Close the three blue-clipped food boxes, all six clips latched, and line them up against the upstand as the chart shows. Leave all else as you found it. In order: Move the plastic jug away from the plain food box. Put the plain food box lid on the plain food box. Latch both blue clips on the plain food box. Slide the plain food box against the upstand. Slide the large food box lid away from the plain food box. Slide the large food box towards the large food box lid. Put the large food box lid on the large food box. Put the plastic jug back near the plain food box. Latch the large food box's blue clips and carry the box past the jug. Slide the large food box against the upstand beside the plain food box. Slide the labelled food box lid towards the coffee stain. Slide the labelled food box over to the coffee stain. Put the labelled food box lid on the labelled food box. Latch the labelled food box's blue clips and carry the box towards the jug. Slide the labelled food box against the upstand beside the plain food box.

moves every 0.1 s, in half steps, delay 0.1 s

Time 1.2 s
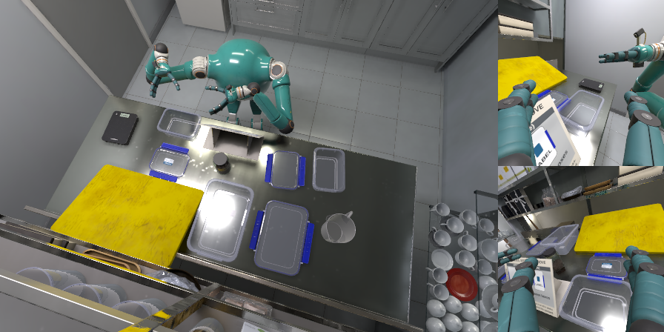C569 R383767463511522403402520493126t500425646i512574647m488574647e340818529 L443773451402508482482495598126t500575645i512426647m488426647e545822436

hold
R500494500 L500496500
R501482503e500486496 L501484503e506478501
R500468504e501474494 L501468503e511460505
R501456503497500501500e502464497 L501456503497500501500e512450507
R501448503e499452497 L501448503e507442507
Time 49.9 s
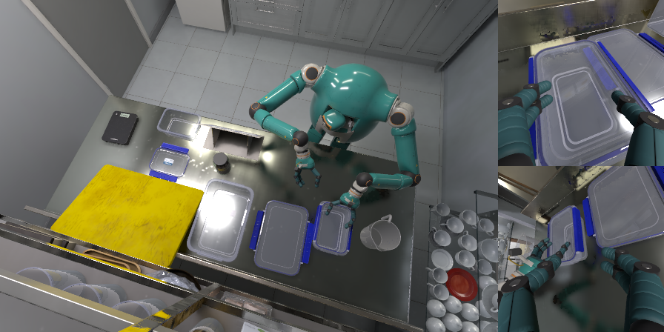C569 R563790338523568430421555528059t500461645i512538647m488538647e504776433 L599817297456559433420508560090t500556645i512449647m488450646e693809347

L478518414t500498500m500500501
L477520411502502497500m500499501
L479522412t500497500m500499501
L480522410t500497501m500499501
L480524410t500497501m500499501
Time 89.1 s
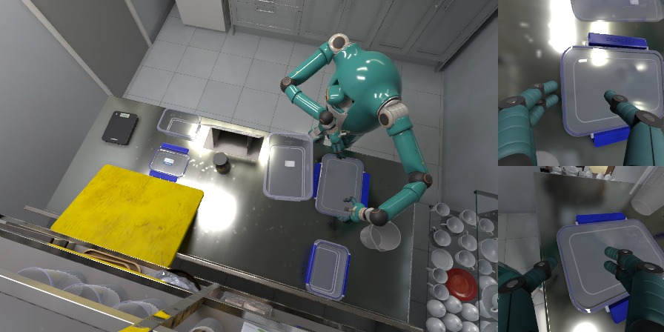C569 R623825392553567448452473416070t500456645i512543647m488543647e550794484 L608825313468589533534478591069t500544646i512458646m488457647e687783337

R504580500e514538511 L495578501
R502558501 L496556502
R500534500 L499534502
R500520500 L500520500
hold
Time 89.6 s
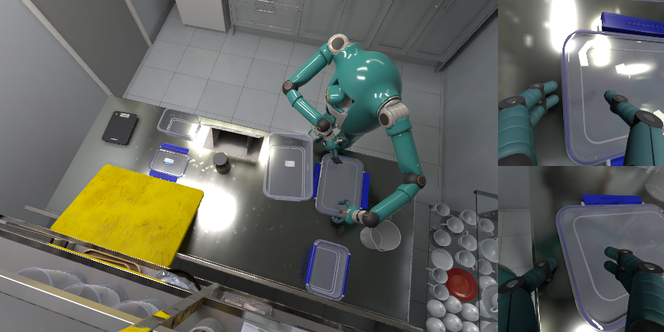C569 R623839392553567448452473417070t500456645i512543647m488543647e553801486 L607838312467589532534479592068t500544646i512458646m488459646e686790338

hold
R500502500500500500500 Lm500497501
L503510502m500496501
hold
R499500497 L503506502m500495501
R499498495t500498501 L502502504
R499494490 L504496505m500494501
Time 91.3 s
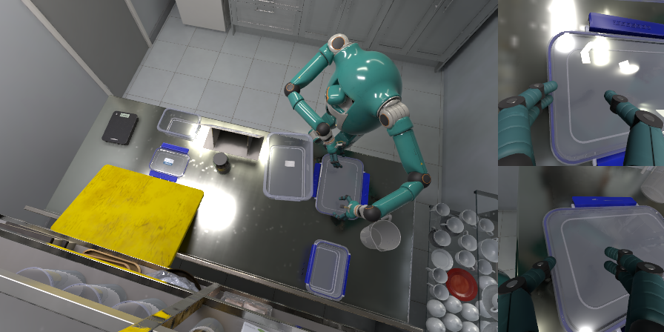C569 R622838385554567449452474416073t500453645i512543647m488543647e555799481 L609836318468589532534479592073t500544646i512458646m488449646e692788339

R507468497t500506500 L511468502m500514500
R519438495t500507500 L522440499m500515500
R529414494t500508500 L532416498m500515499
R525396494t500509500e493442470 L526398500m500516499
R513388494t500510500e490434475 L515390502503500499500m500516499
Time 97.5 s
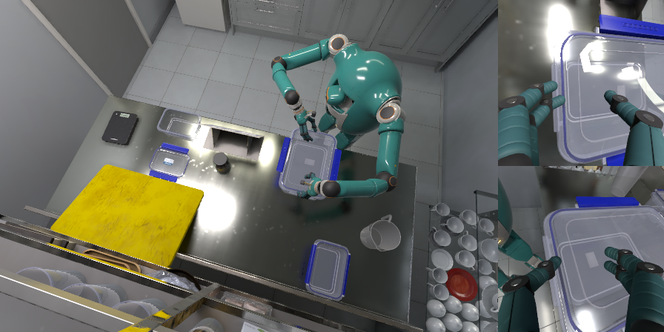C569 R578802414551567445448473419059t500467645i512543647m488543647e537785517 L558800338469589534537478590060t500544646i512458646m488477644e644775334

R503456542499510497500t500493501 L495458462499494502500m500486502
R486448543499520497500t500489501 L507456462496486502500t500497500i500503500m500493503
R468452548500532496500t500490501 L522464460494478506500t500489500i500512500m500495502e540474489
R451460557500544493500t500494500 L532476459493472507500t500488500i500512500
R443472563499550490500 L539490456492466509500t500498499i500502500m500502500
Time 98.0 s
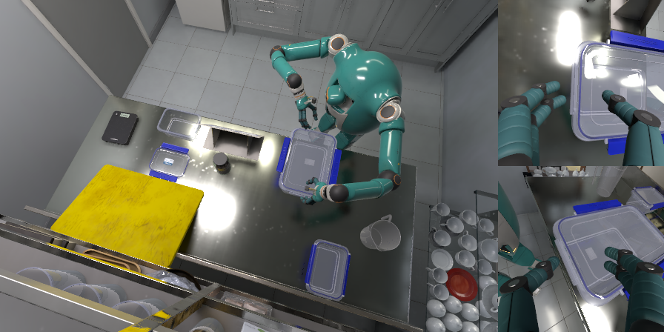C569 R572790427538565434429475434068t500457645i512543647m488543647e536778534 L562790327461588525524483596050t500536646i512466647m488470646e650769332

R437476565499552490500 L540498454492464509500t500491498i500506499m500508499
R435478564499554490500 L542500451490464508500t500497499i500502500m500501500
R438478563499554490500 L542500451490466508500t500489498i500509499m500505499
R437478565500556493500 L542500451491464511500t500500501i500501501m500496501
R435478564500554493500 L541500452491464511500
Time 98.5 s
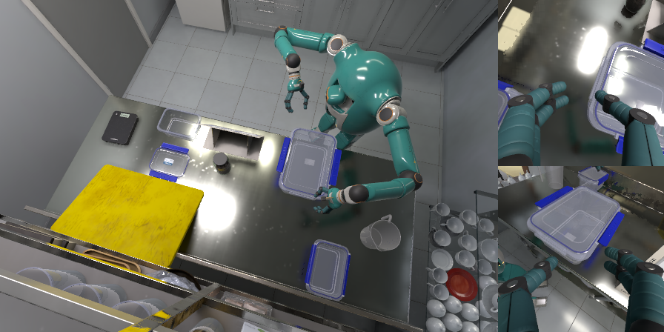C569 R554783445505562422404482480070t500456645i512543647m488543647e545769562 L572789313448585502491492599037t500527644i512472646m488474646e671764332

R436478562499554490500 L543500453490464508500
R436478562499556490500 L541500452490464508500i500499500
R436476562500556493500 L542498451492464509500
R436476562500554493500 L542498451492466509500
R435478564499554490500 L540500454490466508500e539478517
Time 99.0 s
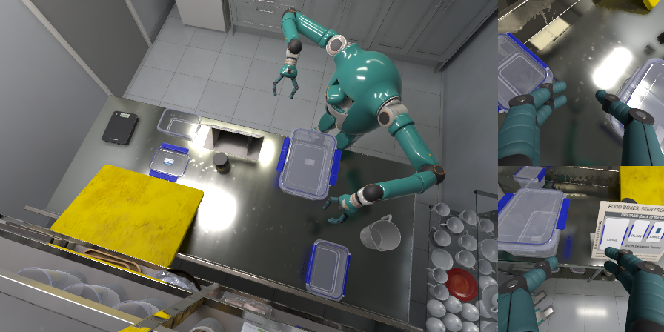C569 R535776462470562428405490531070t500456645i512543647m488543647e557757578 L584789299444580477459498591043t500531646i512470647m488471647e687753336

R434478563499556490500e521478515 L540502454490464508500e533506508
R435476561501556491500e519466514 L541500452490464508500
R436480559501554491500e515464509 L539504451490464508500
R442472553499550495500 L534494455489468510500
R450484547500544493500 L532500463493472507500
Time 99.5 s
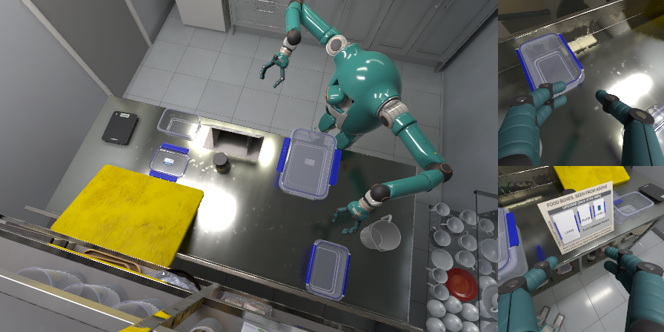C569 R517770480444565449432498573070t500456645i512543647m488543647e562749581 L594788286449572452432500573043t500531646i512470647m488471647e694758337

R463490534500530496500 L520500475495480504500
R477492519501518498500 L511500486496488502500
R490496508501510498500 L507502493497494501500
hold
hold
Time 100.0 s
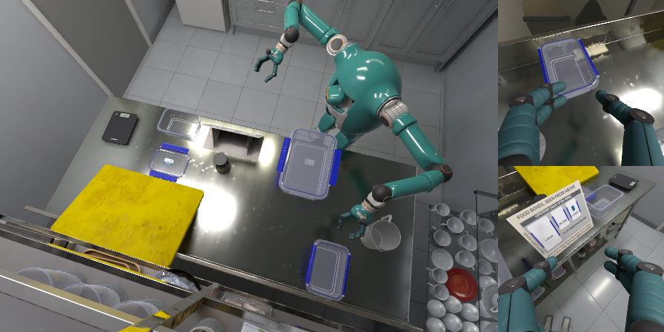C569 R512768485438567459445500584070t500456645i512543647m488543647e560749580 L598788282453569445424500565043t500531646i512470647m488471647e695760338

hold
B500500501
B496504509
B488510525
R505498499 B479516542
B473521554
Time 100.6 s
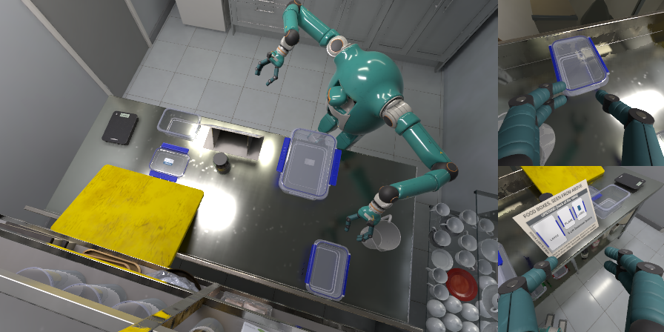C569 R516769474441567455439500579070t500456645i512543647m488543647e559749572 L616788278457569442420500560043t500531646i512470647m488471647e710760340

B472522557
B475520552
B481515540
B489508523
hold
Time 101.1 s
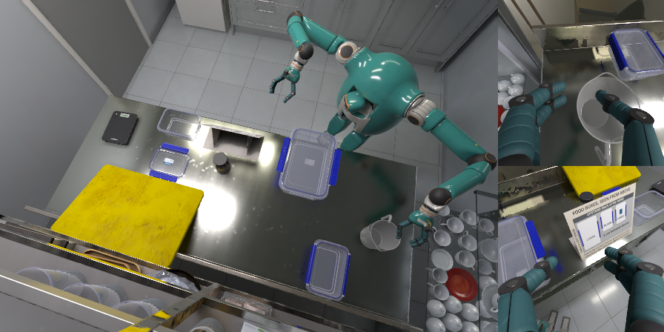C569 R534768449449567446427500568070t500456645i512543647m488543647e558749553 L665788272467569436411500545043t500531646i512470647m488471647e746760350

hold
hold
hold
hold
hold
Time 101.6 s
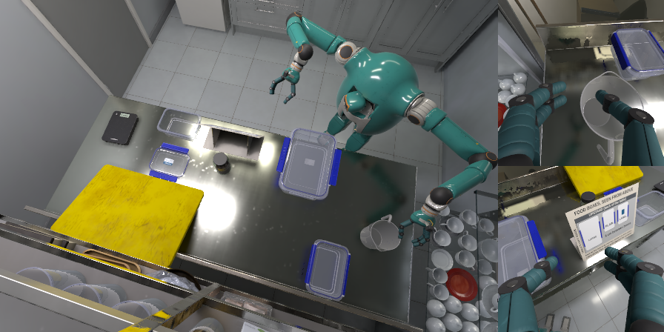C569 R533768449449567446427500568070t500456645i512543647m488543647e557749553 L664788272467569436411500545043t500531646i512470647m488471647e746760349

hold
hold
L497518501
L496538502
L492560505
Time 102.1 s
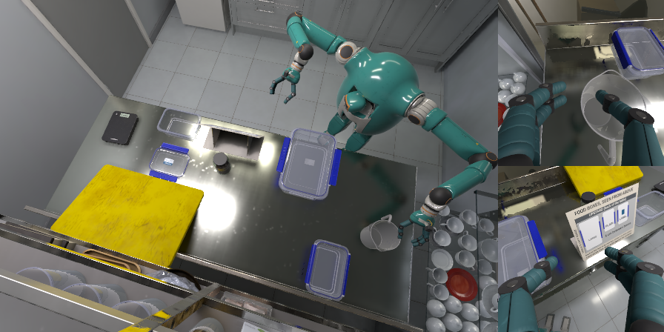C569 R533768449449567446427500568070t500456645i512543647m488543647e558749553 L664792273467569436411500545043t500531646i512470647m488471647e746761349

L492574505e497518501
L495572504e497516501
L498556503
L499536502
L500528500
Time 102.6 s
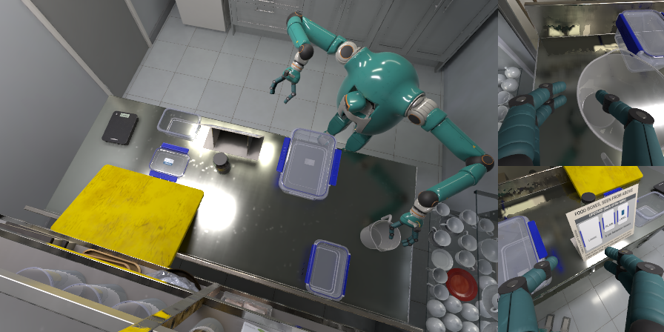C569 R533768449449567446427500568070t500456645i512543647m488543647e558749553 L663809273468569436411500545043t500531646i512470647m488471647e746766349

L498510499
L500502500
hold
hold
Lt500496500i500505500m500505500
Lt500495500
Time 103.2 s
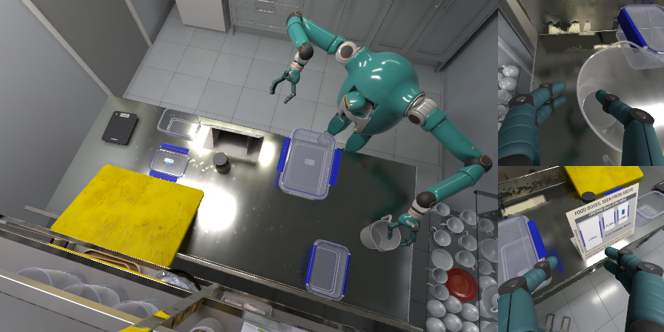C569 R533768449449567446427500568070t500456645i512543647m488543647e558749553 L662810273467569436411500545041t500530646i512471647m488471647e746767349

Lt500495500i500505500m500505500
Lt500495500i500505500m500506500
Lt500495500i500505500m500505500
Lt500495500i500505500m500506500
Lt500495500i500505500m500506500
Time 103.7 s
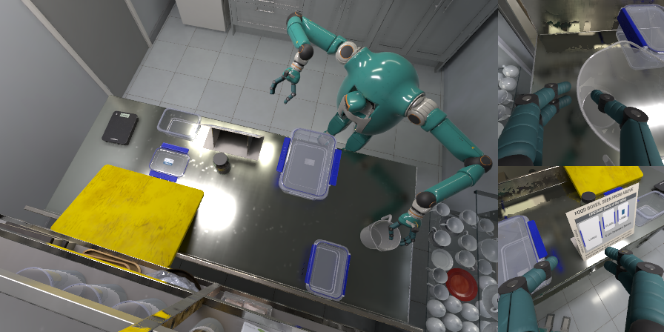C569 R532768449449567446427500568070t500456645i512543647m488543647e558749553 L662810273467569436411500545025t500522645i512479647m488480647e746767349

Lt500495500i500505500m500506500
Lt500495500i500506500m500506500
Lt500495500i500506500m500506500
Lt500495500i500506500m500506500
Lt500495500i500506500m500506500
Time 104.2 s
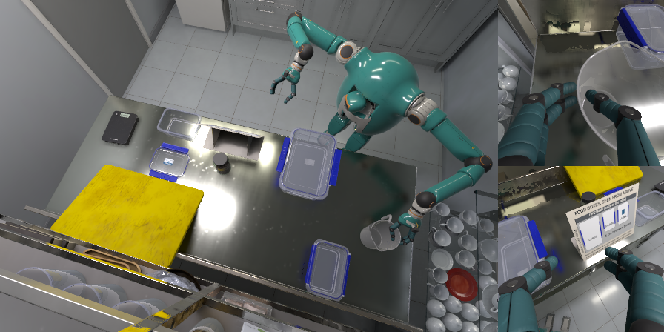C569 R532768449449567446427500568070t500456645i512543647m488543647e558749553 L662810273467569436411500545009t500514645i512487647m488488647e746767349

Lt500495500i500506500m500506500
Lt500495500i500506500m500506500
Lt500495500i500506499
Lt500496498i500504498m500505498
Lt500487493i500510495m500511494
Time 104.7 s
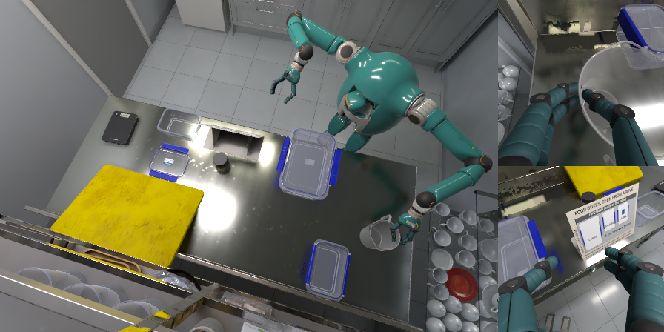C569 R533768449449567446427500568070t500456645i512543647m488543647e558749553 L663810273467569436411500545000t500510646i512493647m488493648e746767349

Lt500479487i500516491m500518490
Lt500477487i500517491m500519490
Li500517491
L500494500m500519490
L500488500
L496476500500502500500
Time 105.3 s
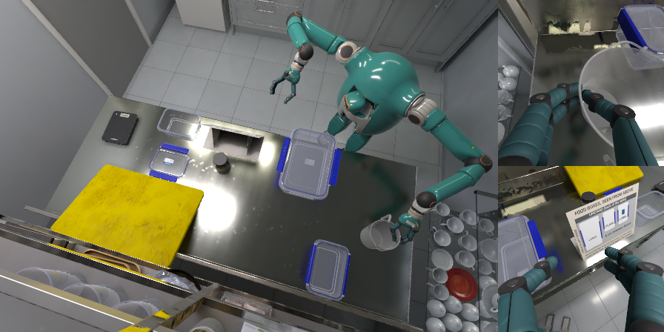C569 R533768449449567446427500568070t500456645i512543647m488543647e558749553 L663809273468569436411500545000t500508645i512494646m488494647e746767349

L486464501500504500500
L468460502502508501500
L449466504502514501500e470474484
L426478506500520500500e458492477
L410488509500524500500e446526469
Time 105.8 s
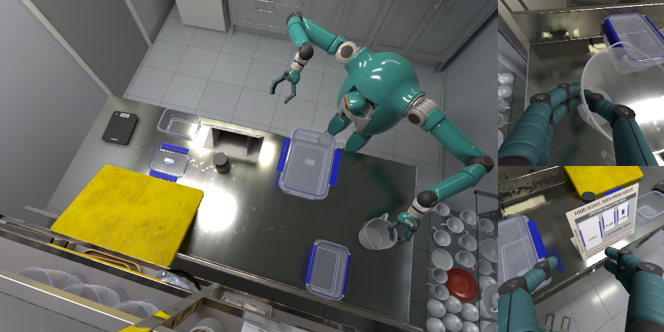C569 R533768449449567446427500568070t500456645i512543647m488543647e558749553 L651801274461570440416500554000t500508645i512495646m488494647e740762345

L403492509500526500500e440546468
L400500510502526501500e434550469
L398494510501526503500
L400488510499526502500
L409504510500526500500t500478487i500515493
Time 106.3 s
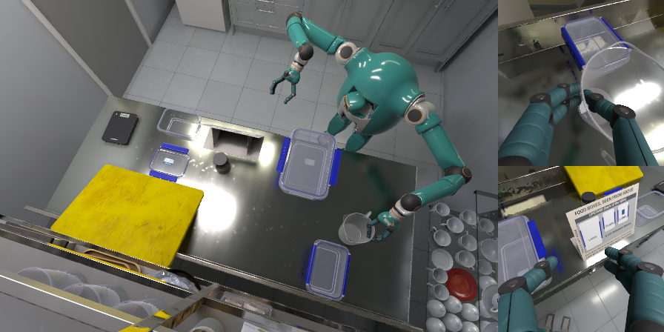C569 R533768449449567446427500568070t500456645i512543647m488543647e558749553 L624799277448570451432500573000t500508645i512495646m488494647e720774337

L419512509499522502500
L439520507499516502500
L459526506500510500500
L482530503
L495528501499502502500
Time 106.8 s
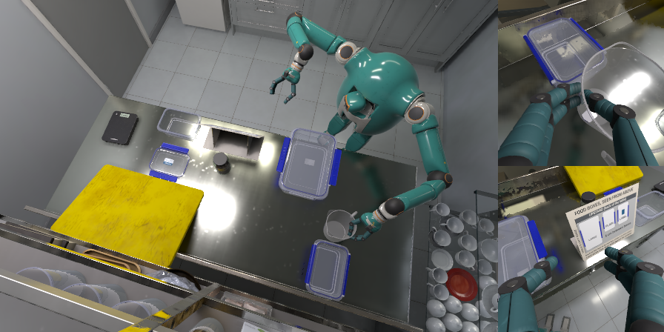C569 R532768449449567446427500568070t500456645i512543647m488543647e557749553 L609805279442570458442500581000t500508645i512494646m488494647e708781336

L500528500
L499522502
L501516503502500501500
L500510500
hold
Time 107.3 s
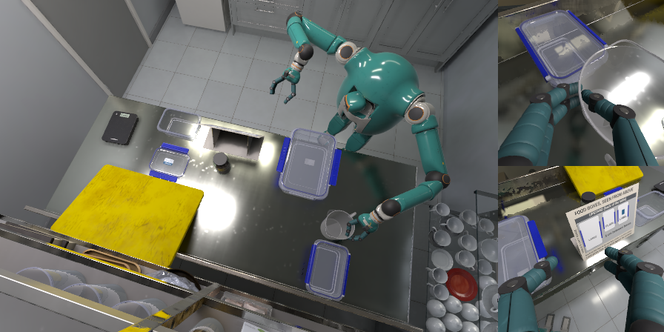C569 R532768449449567446427500568070t500456645i512543647m488543647e558749553 L609810279441569459443500582000t500508645i512494646m488494647e709784337

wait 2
Lt500488494i500508496m500510495
Lt500501500i500501500m500501500
Lt500502500i500499500m500499500
Lt500502500i500497500m500497500
Lt500503500i500496500m500496500
Lt500508500i500491500m500490500
Lt500514500i500486500m500486500
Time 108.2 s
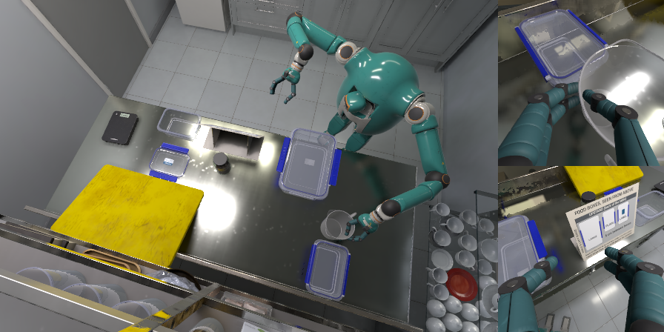C569 R532768449449567446427500568070t500456645i512543647m488543647e557749553 L609811279441569459443500582005t500512645i512490646m488490647e709784337

Lt500510500
hold
L500500500
hold
hold
L500494500
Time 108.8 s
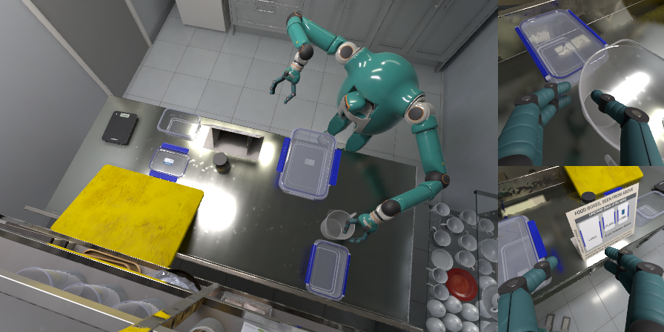C569 R532768449449567446427500568070t500456645i512543647m488543647e558749553 L609811279441569459442500582029t500524645i512477646m488478647e709784337

L500484500
L500468500
L499454502
R498500499 L496440507
R493500496499500497500t500504500i500496500m500496500 L490430513502498501500t500505500i500496500m500495499e488464493
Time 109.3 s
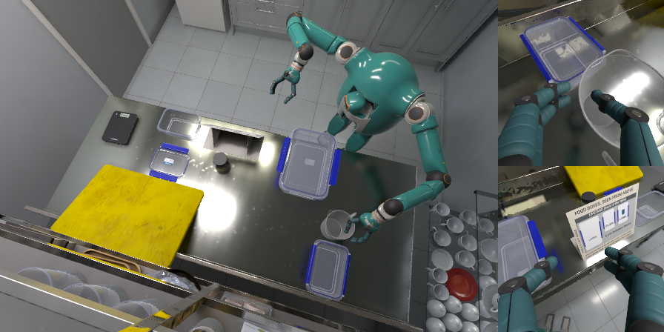C569 R532768449449567446427500568070t500456645i512543647m488543647e557749553 L609803279441569459443500582029t500524645i512477646m488477647e708779336

R486500489497498493500i500497500m500497500 L476434532506496501500t500513500i500487500m500487499
R476500481496498491500t500512499i500491499m500491499 L462440554510494504500t500515500i500486500m500485500
R468504476496498488500t500503500i500498500m500498500 L448460578513494506500
R462502470493498484500t500511499i500491499m500491499 L438468594514492508500t500505500
R459500468492498483500t500496500i500501500m500501500 L432476599514492508500m500498500
